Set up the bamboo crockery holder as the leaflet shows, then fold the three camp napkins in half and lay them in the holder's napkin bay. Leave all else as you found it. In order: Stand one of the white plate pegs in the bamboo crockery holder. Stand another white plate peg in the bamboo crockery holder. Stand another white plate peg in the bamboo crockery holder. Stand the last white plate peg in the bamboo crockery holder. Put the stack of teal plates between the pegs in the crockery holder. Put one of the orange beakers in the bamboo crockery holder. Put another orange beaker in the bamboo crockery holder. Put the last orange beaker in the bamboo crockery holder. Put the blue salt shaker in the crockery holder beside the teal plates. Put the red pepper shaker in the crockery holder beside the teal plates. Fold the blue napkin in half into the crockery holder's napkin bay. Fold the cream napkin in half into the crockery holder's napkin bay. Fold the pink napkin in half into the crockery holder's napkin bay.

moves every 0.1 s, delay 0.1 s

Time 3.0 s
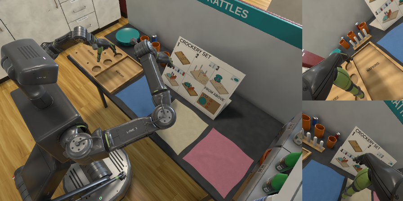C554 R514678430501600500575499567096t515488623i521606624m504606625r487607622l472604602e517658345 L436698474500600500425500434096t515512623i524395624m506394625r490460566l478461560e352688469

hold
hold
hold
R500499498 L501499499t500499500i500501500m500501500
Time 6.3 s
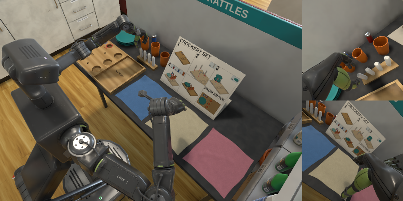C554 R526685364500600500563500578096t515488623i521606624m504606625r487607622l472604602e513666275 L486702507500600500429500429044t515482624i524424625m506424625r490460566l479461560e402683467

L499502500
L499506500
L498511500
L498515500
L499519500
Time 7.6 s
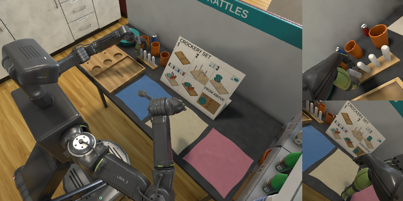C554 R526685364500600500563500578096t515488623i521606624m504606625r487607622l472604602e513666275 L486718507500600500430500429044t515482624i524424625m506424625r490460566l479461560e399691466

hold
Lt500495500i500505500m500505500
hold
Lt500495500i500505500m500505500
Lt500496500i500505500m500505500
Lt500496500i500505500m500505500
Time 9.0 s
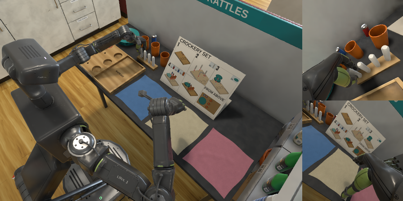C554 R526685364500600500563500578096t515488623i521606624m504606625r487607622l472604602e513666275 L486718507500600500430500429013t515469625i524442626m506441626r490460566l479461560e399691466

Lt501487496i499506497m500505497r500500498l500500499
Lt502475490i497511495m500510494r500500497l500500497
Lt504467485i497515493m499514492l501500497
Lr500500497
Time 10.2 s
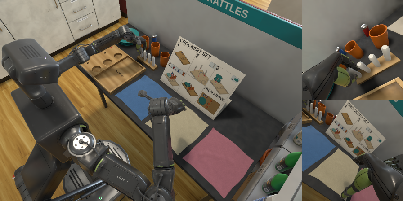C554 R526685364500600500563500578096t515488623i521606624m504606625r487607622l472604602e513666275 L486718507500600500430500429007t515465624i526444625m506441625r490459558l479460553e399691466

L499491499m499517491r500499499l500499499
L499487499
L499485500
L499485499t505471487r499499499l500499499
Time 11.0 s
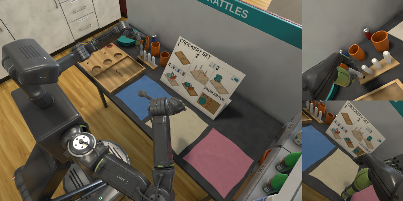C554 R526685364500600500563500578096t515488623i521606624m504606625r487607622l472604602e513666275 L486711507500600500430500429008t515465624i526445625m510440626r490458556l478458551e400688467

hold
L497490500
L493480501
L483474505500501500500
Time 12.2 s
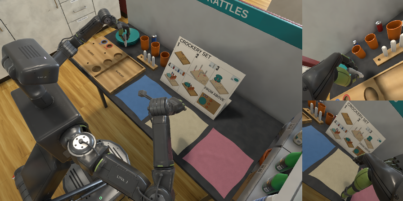C554 R526685364500600500563500578096t515488623i521606624m504606625r487607622l472604602e513666275 L457699518500600500431500428008t520466624i526444625m508443625r490457556l478458551e378685472

L456498516500499500500
L457499516
L457499516500499500500t500470486
L457499515500499500500
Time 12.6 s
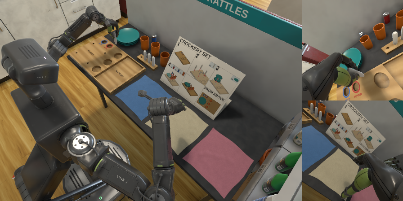C554 R526685365500600500563500578096t515488623i521606624m504606625r487607622l472604602e513666275 L436699525500600500432500427008t521466624i527443625m509443625r490457556l478458551e360684472

L457499515500499500500
L458499516500498500500
L458500516
L457502515
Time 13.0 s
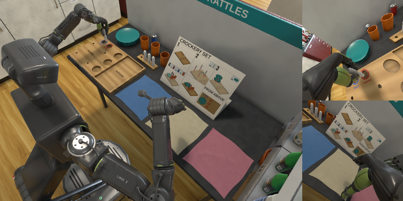C554 R526685365500600500563500578096t515488623i521606624m504606625r487607622l472604602e514666275 L418699532500600500434500425008t521466624i527443625m509443625r490457556l478458551e348681470

L458504515500499500500
L461510515
L466517513t499470487m496516491
L476519509
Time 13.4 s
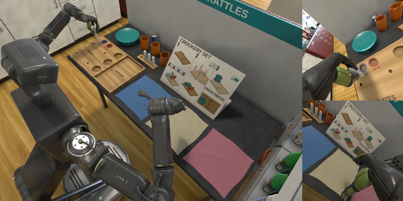C554 R526685365500600500563500578096t515488623i521606624m504606625r487607622l472604602e514666275 L401703539500600499434500425008t521466624i527443625m509443625r490457556l478458551e338679466

R500499499 L486518505
L494510501m501513492
hold
L500498499
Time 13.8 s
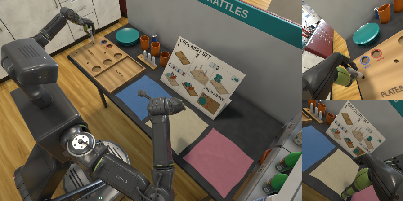C554 R526685365500600500563500578096t515488623i521606624m504606625r487607622l472604602e514666275 L395709541500600499434500425006t519464624i527443625m505444625r490457556l478458551e335679465

Lt499473488i493518493m499515492
hold
hold
Lt497474488i494520491
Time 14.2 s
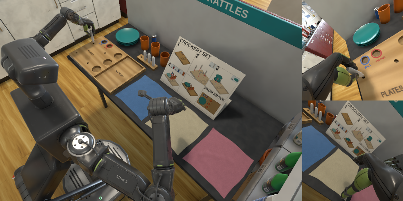C554 R526685365500600500563500578096t515488623i521606624m504606625r487607622l472604602e514666275 L395709541500600499434500425006t520463624i526441626m505444625r490457556l478458551e335679465

Lt496477490i495519492m500513493
L501499498t494484493i496515494m501509495
Lt492484493i497518493m501507496
L501498499
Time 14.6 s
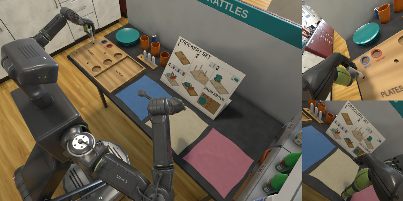C554 R526685365500600500563500578096t515488623i521606624m504606625r487607622l472604602e514666275 L395709541500600499434500425006t522463623i525440626m505446624r490457556l478458551e335679465

L500498499t491483493
Lt492482493i495515494
hold
L499499498502500500500t502479492i495511496
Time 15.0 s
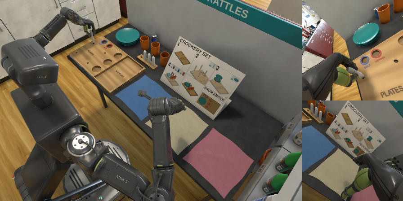C554 R526685365500600500563500578096t515488623i521606624m504606625r487607622l472604602e514666275 L395709541500600499434500425007t515465624i526444625m506442625r490457556l478458551e335679465

L498501498503500499500t506479492i496507497m499513493
L496502497504500498500t509478492m499515493
L496502497504500498500t507478491i497509496
L496501497504500498500i497512495
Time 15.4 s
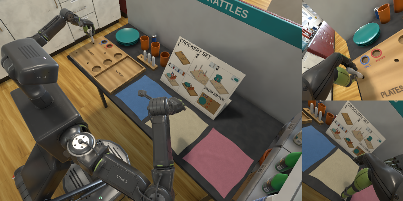C554 R526685365500600500563500578096t515488623i521606624m504606625r487607622l472604602e514666275 L394710540501600504434504425007t517464624i525442626m504442625r490457556l478458551e330676463

L498501497503500499500i497515494m501512494
L499500498t500478491i496516494
hold
Lt497478491
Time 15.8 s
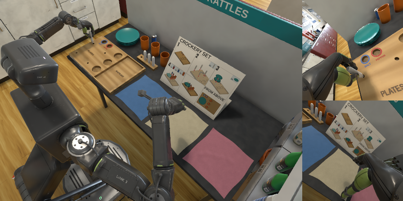C554 R526685365500600500563500578096t515488623i521606624m504606625r487607622l472604602e514666275 L394711540503600507434507425006t521463623i526441626m505445624r490457556l478458551e328674461

Lt496481492i496515494m500508495
hold
L501499499t496482493m500508496
L501500499
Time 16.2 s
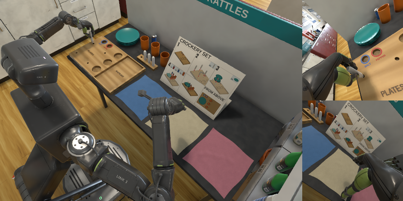C554 R526685365500600500563500578096t515488623i521606624m504606625r487607622l472604602e514666275 L394711540503600507434507425006t521463623i526441626m505444624r490457556l478458551e328674461

L501502499
L500503499
L500503498t495482493
L500503499
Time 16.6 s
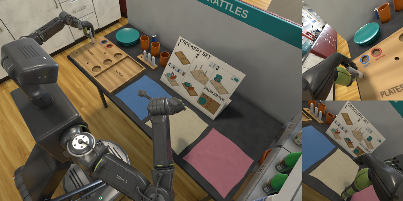C554 R526685365500600500563500578096t515488623i521606624m504606625r487607622l472604602e514666275 L394712540503600507434507425006t521463624i526441626m505444624r490457556l478458551e328674461

L500503499
L500503499
L500503499t496481492i496513495
L500505499t496478491i495515495m501510495
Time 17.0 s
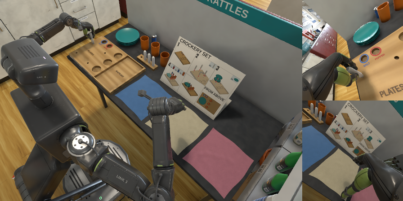C554 R526685365500600500563500578096t515488623i521606624m504606625r487607622l472604602e514666275 L394714540503600508435508425006t520463624i526441626m505444625r490457556l478458551e327674461

L500507499500500500500t497475489i495516494m501511494
L500499500t497473487i495518493m500513493
L500499499i495519492
hold
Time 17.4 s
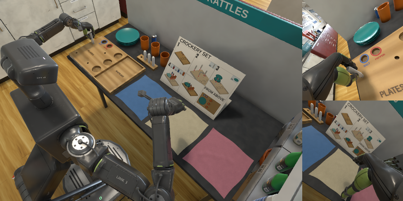C554 R526685364500600500563500578096t515488623i521606624m504606625r487607622l472604602e514666275 L394714540503600508435508425006t519463623i526441626m505444625r490457556l478458551e327674461

hold
L500499499
hold
Lt496478490i496517493m502512494r500499499
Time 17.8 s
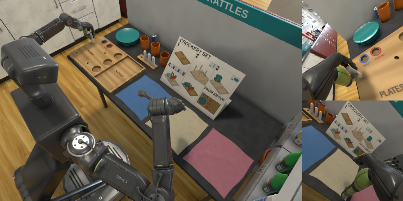C554 R526685365500600500563500578096t515488623i521606624m504606625r487607622l472604602e514666275 L394714540503600508434508425005t519462623i525441626m504444625r490457556l478458551e327674461

L501499500t495484493i496514494m502509495
L501499501
L501500501t495482493i496513495
L501502500
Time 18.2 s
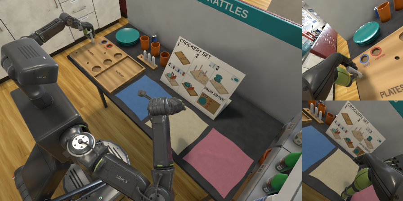C554 R526685365500600500563500578096t515488623i521606624m504606625r487607622l472604602e514666275 L394714540503600508435508425007t517464623i525441626m505443625r490456555l478458550e328675461

L501502499
L500502499t500480492i497510496m500512494
L500502499t502480492i497508497m500513494
L500502499
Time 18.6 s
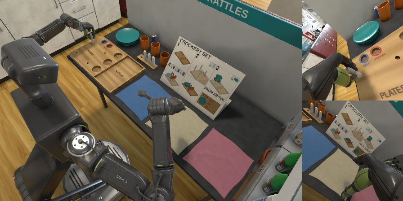C554 R526685365500600500563500578096t515488623i521606624m504606625r487607622l472604602e514666275 L394716540503600508434508425007t513464623i525444625m506441625r490456555l478458550e328676461

L500502499t504479492m500514493
L500502499
L500502499t505478492i497509497m499515493
L500502499t505477491i497510496
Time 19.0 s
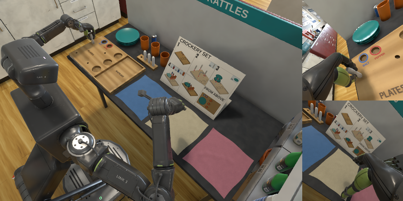C554 R526685365500600500563500578096t515488623i521606624m504606625r487607622l472604602e514666275 L394717540503600508434508425007t514464623i525444625m506441625r490456555l478458550e328676461

L500502499
L500502499t504477490i496512495m501515492
L500502499t503476490
L500502499i496513495
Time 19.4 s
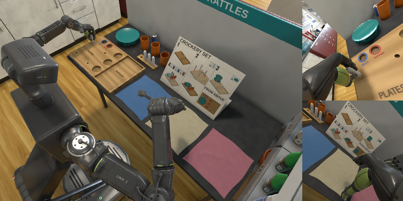C554 R526685365500600500563500578096t515488623i521606624m504606625r487607622l472604602e514666275 L394718540503600508435508425007t516464624i525443626m506442625r490456555l478458550e328676461

Lt503473488i496515494m499516492
Lt503472487
hold
Lm498517491
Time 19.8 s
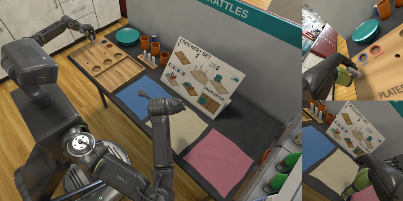C554 R526685364500600500563500578096t515488623i521606624m504606625r487607622l472604602e514666275 L394718540503600508435508425007t517464624i525442626m507441625r490456555l478458550e328676461

hold
L500505499
L500507500
L500508500t501474488i496517493m505513494
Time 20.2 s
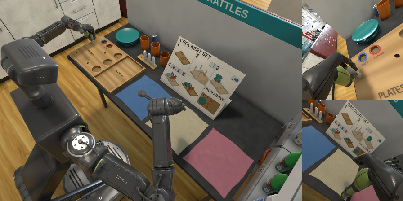C554 R526684364500600500563500578096t515488623i521606624m504606625r487607622l472604602e514666275 L394719540503600508435508425003t518461623i525443626m500444624r490456555l478458550e328676461

L500510500
L500511500
L501512499
hold
